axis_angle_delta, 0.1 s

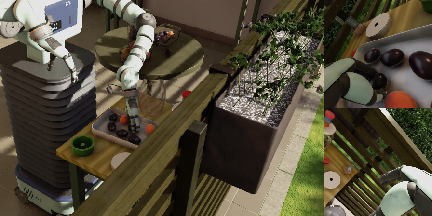R 431 -360 381, 0 0 -100, 100 0 0, 81, tips 13 -10 103, 18 89 104, 3 90 105. L 489 -63 22, -7 5 -100, -82 57 8, 27, tips 14 -38 102, 18 -78 107, 3 -77 106. Base. Camera 1127 -1040 939, -37 73 -58, 86 50 8

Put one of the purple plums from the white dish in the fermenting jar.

right position: 0.0 0.0 0.0
left position: 0.0 0.0 0.0; gripper: 1.2; thumb: 0.1 -1.1 -0.4; index: 0.0 0.6 0.1; middle: 0.1 0.7 -0.1
base: 0.0 0.0 0.0
